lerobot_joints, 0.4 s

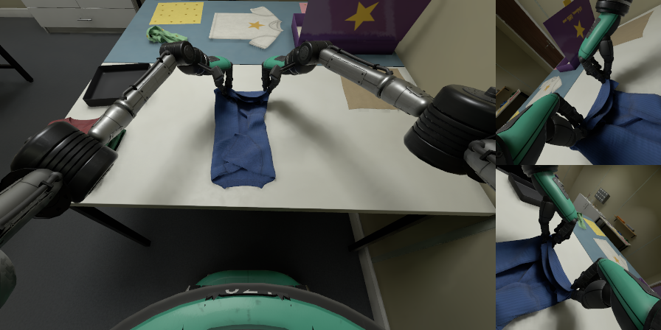R joints 77 18 -79 46 85 -35 -16, 712 -68 846, 13 9 -99, 79 59 16, 0, tips 14 41 125, 22 53 126, 3 50 126, -12 47 122, -28 49 109. L joints 62 13 -43 49 57 -47 -22, 709 71 848, 14 -11 -98, -79 59 -18, 2, tips 15 -36 126, 22 -53 126, 5 -53 127, -13 -48 122, -28 -49 109. Torso joints 258. Base. Head 0 51. Camera 122 0 1297, 54 0 -84, 0 -100 0
{"right_j1.pos": 76.6, "right_j2.pos": 17.9, "right_j3.pos": -79.1, "right_j4.pos": 45.9, "right_j5.pos": 84.8, "right_j6.pos": -34.9, "right_j7.pos": -16.0, "right_grip.pos": 0, "right_thumb_x.pos": 14.1, "right_thumb_y.pos": 40.8, "right_thumb_z.pos": 125.1, "right_index_x.pos": 21.6, "right_index_y.pos": 52.8, "right_index_z.pos": 126.4, "right_middle_x.pos": 3.4, "right_middle_y.pos": 50.2, "right_middle_z.pos": 125.6, "right_ring_x.pos": -12.2, "right_ring_y.pos": 47.2, "right_ring_z.pos": 122.0, "right_little_x.pos": -27.6, "right_little_y.pos": 48.7, "right_little_z.pos": 109.4, "left_j1.pos": 62.4, "left_j2.pos": 12.6, "left_j3.pos": -43.2, "left_j4.pos": 48.6, "left_j5.pos": 57.4, "left_j6.pos": -47.0, "left_j7.pos": -22.4, "left_grip.pos": 2, "left_thumb_x.pos": 14.7, "left_thumb_y.pos": -35.9, "left_thumb_z.pos": 125.7, "left_index_x.pos": 22.5, "left_index_y.pos": -52.9, "left_index_z.pos": 126.5, "left_middle_x.pos": 4.8, "left_middle_y.pos": -53.0, "left_middle_z.pos": 126.5, "left_ring_x.pos": -13.0, "left_ring_y.pos": -47.6, "left_ring_z.pos": 121.6, "left_little_x.pos": -27.9, "left_little_y.pos": -48.9, "left_little_z.pos": 109.3, "t1.pos": 257.9, "forward.pos": 0.0, "left.pos": 0.0, "turn_left.pos": 0.0, "pan.pos": 0.0, "tilt.pos": 51.1}

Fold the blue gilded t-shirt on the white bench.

{"right_j1.pos": 78.2, "right_j2.pos": 23.4, "right_j3.pos": -81.2, "right_j4.pos": 56.5, "right_j5.pos": 79.9, "right_j6.pos": -36.5, "right_j7.pos": -6.5, "right_grip.pos": 0, "right_thumb_x.pos": 18.6, "right_thumb_y.pos": 74.9, "right_thumb_z.pos": 108.5, "right_index_x.pos": 19.0, "right_index_y.pos": 31.1, "right_index_z.pos": 116.2, "right_middle_x.pos": 4.6, "right_middle_y.pos": 41.3, "right_middle_z.pos": 120.8, "right_ring_x.pos": -12.2, "right_ring_y.pos": 47.1, "right_ring_z.pos": 121.9, "right_little_x.pos": -27.3, "right_little_y.pos": 48.9, "right_little_z.pos": 109.4, "left_j1.pos": 60.9, "left_j2.pos": 16.1, "left_j3.pos": -43.7, "left_j4.pos": 57.8, "left_j5.pos": 54.8, "left_j6.pos": -51.3, "left_j7.pos": -16.0, "left_grip.pos": 0, "left_thumb_x.pos": 19.3, "left_thumb_y.pos": -72.8, "left_thumb_z.pos": 108.6, "left_index_x.pos": 19.4, "left_index_y.pos": -31.2, "left_index_z.pos": 116.8, "left_middle_x.pos": 5.2, "left_middle_y.pos": -42.4, "left_middle_z.pos": 120.6, "left_ring_x.pos": -12.8, "left_ring_y.pos": -47.6, "left_ring_z.pos": 121.1, "left_little_x.pos": -27.9, "left_little_y.pos": -49.4, "left_little_z.pos": 109.2, "t1.pos": 257.9, "forward.pos": 0.1, "left.pos": 0.0, "turn_left.pos": 0.0, "pan.pos": 0.0, "tilt.pos": 51.0}
